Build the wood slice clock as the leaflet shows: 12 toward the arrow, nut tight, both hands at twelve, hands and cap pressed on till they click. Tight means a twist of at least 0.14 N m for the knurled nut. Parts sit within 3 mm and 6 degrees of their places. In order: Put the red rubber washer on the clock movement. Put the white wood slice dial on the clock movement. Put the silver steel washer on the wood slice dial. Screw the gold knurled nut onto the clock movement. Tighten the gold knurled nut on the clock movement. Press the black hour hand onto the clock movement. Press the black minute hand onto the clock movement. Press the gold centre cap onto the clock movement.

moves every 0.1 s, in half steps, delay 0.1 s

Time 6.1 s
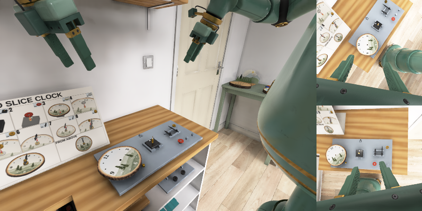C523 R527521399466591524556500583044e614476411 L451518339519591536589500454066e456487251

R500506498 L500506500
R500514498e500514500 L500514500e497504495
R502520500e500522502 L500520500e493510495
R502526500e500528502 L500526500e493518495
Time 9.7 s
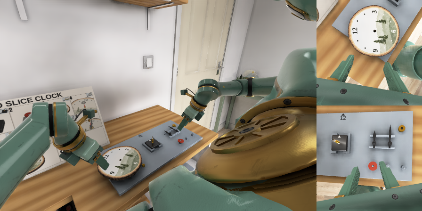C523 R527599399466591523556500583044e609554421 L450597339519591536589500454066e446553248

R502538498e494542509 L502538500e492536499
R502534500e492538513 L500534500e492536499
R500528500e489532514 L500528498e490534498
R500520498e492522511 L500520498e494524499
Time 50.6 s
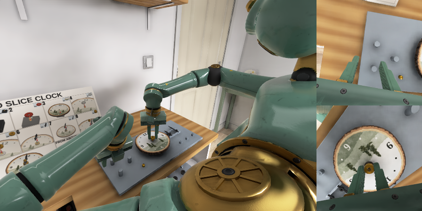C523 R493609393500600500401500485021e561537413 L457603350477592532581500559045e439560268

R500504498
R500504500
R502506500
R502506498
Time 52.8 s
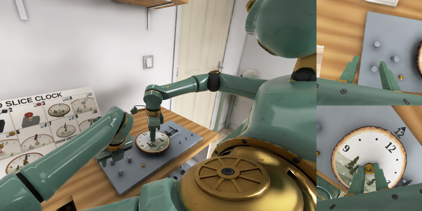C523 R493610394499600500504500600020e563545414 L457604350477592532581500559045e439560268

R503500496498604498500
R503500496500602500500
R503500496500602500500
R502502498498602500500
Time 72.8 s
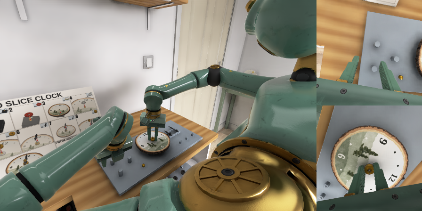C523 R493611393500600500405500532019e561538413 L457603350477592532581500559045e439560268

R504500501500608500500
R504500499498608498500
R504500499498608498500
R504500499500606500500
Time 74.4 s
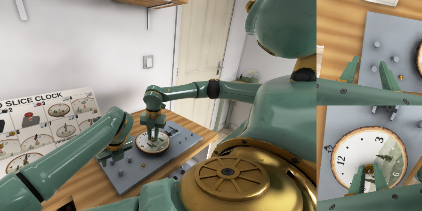C523 R493611394500600500588500453019e563554413 L457603350477592532581500559045e439560268

R502500498498606500500
R500500498498608500500
R500500498500602500500
R502500498500580500500
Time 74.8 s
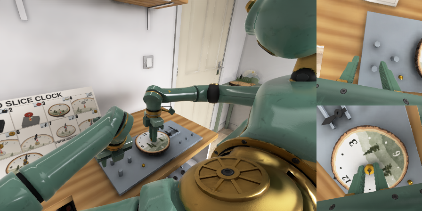C523 R493611393500600500517500401019e564560412 L457603350477592532581500559045e439560268

R502500500500552500500
R502500500500528500500
hold
hold
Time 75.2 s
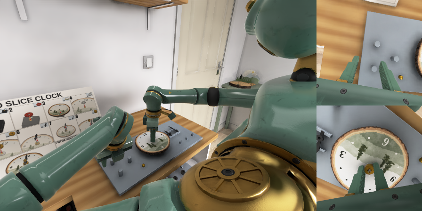C523 R493611393500600500491500400019e564561412 L457603350477592532581500559045e439560268

R500498500500500500514
R500498500500500500511
hold
hold
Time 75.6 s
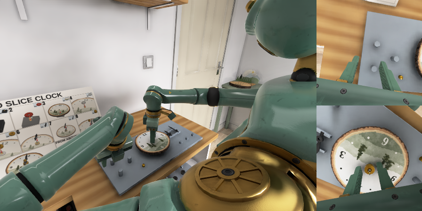C523 R493611394500600500491500400030e564561412 L457603350477592532581500559045e439560268

R500500498500496500500
R500500498500480500500
R502498500500460500500
R502498500500432500500
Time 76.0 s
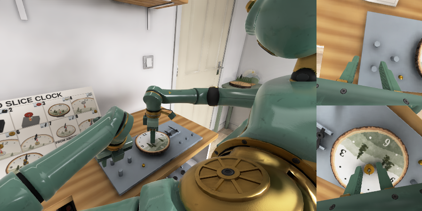C523 R493611394500600500507500400030e564560412 L457603350477592532581500559045e439560268

R500500498502406500500e498484502
R500498500502396500500
R500498500500394500500
R502500500500396498500
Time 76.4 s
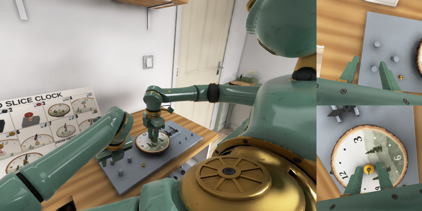C523 R493611393500600500574500433030e563556413 L457603350477592532581500559045e439559268

R502498500500396500500
R500498498500394500500
R500498498500396500500
R500498498500396500500
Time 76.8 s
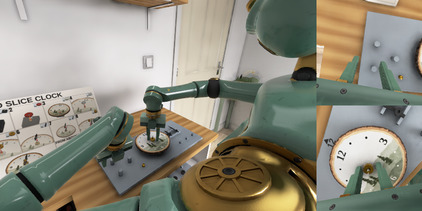C523 R493611393500600500600500507030e563550413 L457603350477592532581500559045e439560268

R502498500502394500500
R502498500500396500500
R500498500500396500500
R500500498500396502500
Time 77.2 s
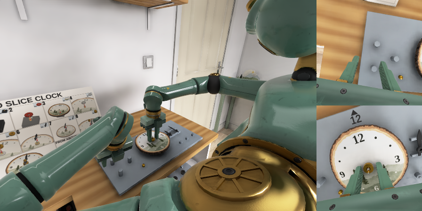C523 R493611394500600500555500583030e562545414 L457603350477592532581500559045e439560268

R500498498500394502500
R500498500500394500500
R500498500500394500500
R500500498500396500500
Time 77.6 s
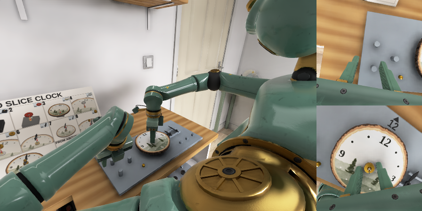C523 R493611394500600500478500597030e562541413 L457603350477592532581500559045e439560268

R502498498500396500500e498492500
R502498498500394500500
R500498500500394500500
R500498500502396500500
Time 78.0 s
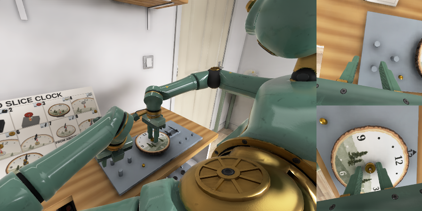C523 R493611394500600500414500550030e561539413 L457603350477592532581500559045e439560268

R500500498500400500500
R500500500500424500500
R502498500500452500470
R502498498500478500500
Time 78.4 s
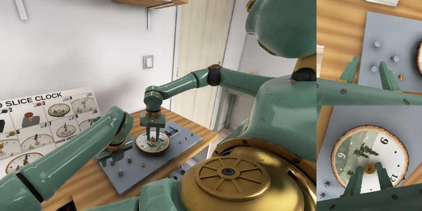C523 R493611394500600500400500504020e561536412 L457603350477592532581500559045e439560268

R502500498500498500500
R502500500500518500500
R502500500500536500500
R502500500500562500500
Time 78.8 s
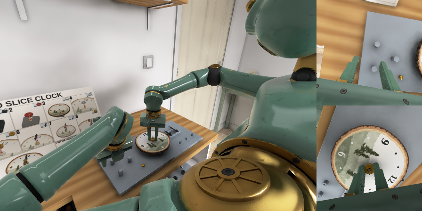C523 R493611393500600500401500516019e561537413 L457603350477592532581500559045e439560268

R502500500500586500500
R502500500498596500500
R502500498498596500500
R502500498500598500500
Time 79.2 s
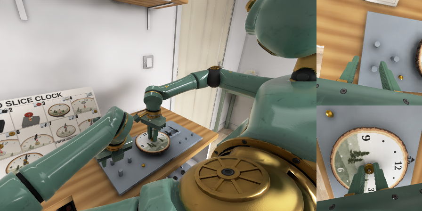C523 R493611394500600500441500581019e561539413 L457603350477592532581500559045e439560268

R504500499500596500500
R504500499500596500500
R504500499500598500500e504522503
R504500499500598498500
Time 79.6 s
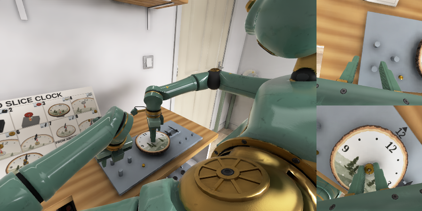C523 R493611394499600500502500600019e562542414 L457603350477592532581500559045e439560268

R502500498498596498500
R502500498498596500500
R502500498500596500500
R502500498500598500500
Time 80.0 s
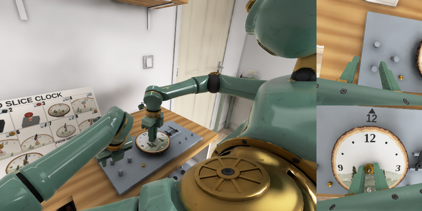C523 R493611394500600500575500566019e562546414 L457603350477592532581500559045e439560268

R502500498498594500500
R502500498498576500500
R502500498500562500500
R502500498500554500500
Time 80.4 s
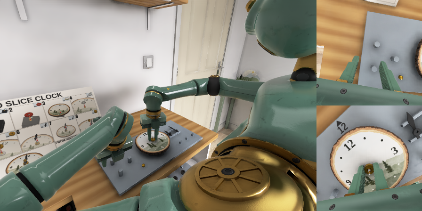C523 R493611394500600500599500516019e563549414 L457603350477592532581500559045e439560268

R502500498500552500500
R502500498500552500500
R502500498500550500500
R502500498498550500500
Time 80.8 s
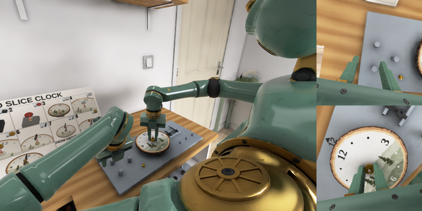C523 R493612394499600500598501481019e563551414 L457603350477592532581500559045e439560268

R502500498498552498500
R502500498500552498500
R502498498500552500500
R502498498500550500500
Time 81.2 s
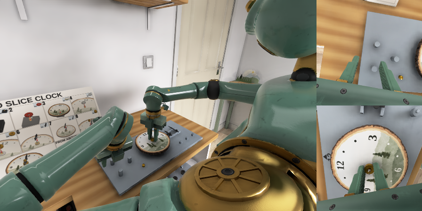C523 R493612394500600500580500440019e563554413 L457603350477592532581500559045e439560268

R500498498500552500500
R500498498500552500500
R502498498498552500500
R502498498498552500500e503520496
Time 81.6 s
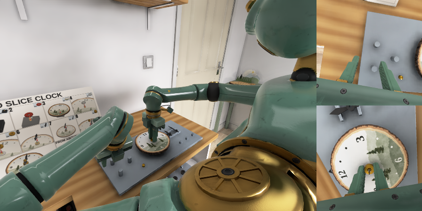C523 R493612394500600500551500414019e563556413 L457603350477592532581500559045e439560268

R502500498500550500500
R502500498500538500500
R500498498500490500500
hold
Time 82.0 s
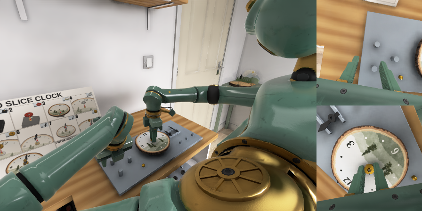C523 R493612394500600500539500408019e563558412 L457603350477592532581500559045e439560268

hold
hold
hold
R502498500500498500515
hold
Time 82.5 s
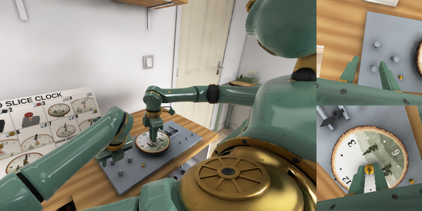C523 R493611394500600500542500409034e563558412 L457603350477592532581500559045e439560268

hold
hold
hold
R500496498
R500492498
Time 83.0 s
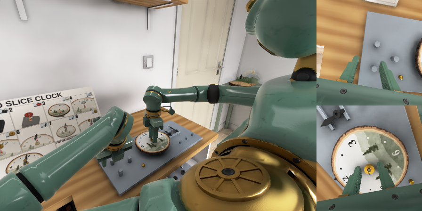C523 R493611394500600500543500410034e563558412 L457603350477592532581500559045e439560268

R502486500
R507482503500496500500
R516480511501482496500
R523480517503468493497
